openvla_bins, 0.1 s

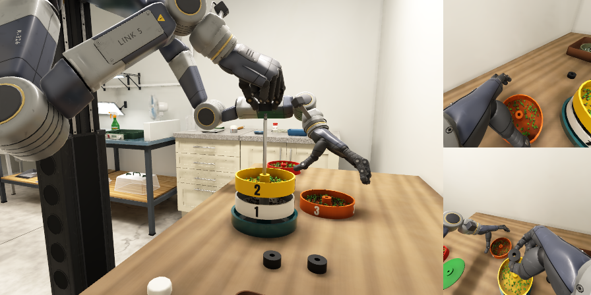R 92 -91 561, 23 71 66, 92 5 -38, 14, tips 14 26 124, 15 65 125, 7 45 63, -10 43 56, -22 42 50. L 263 77 671, -30 93 -21, -76 -10 64, 96, tips 15 37 106, 21 -130 107, 4 -130 108, -12 -131 104, -31 -125 83. Base. Camera 268, -1 -99 -16

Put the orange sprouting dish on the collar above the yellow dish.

128 130 128 128 128 128 0 128 128 128 128 128 128 128 128 128 128 128 128 128 128 128 128 128 128 128 128 128 255 128 128 128 128 128 128 128 128 128 128 128 128 128 128 128 128 128 128
